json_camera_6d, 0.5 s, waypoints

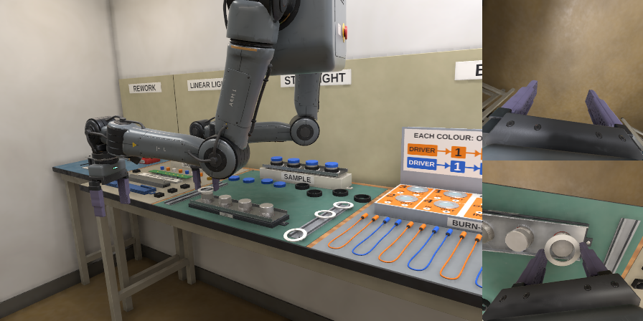R -125 95 1379, 7 98 21, -92 -2 39, 64. L -352 124 1038, 6 98 21, -35 22 -91, 94. Base. Camera 450, -6 -98 -21
{"right": {"position": [-0.125, 0.095, 1.379], "rotation": [-0.380, 0.221, -0.898, -0.923, -0.021, 0.385], "gripper": 0.064}, "left": {"position": [-0.352, 0.124, 1.038], "rotation": [0.935, 0.018, -0.355, -0.350, 0.219, -0.911], "gripper": 0.094}, "base": [0.000, 0.000, 0.000]}

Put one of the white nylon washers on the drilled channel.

{"right": {"position": [-0.123, 0.120, 1.384], "rotation": [-0.380, 0.221, -0.898, -0.923, -0.021, 0.385], "gripper": 0.061}, "left": {"position": [-0.352, 0.124, 1.038], "rotation": [0.935, 0.018, -0.355, -0.350, 0.219, -0.911], "gripper": 0.094}, "base": [0.000, 0.000, 0.000]}
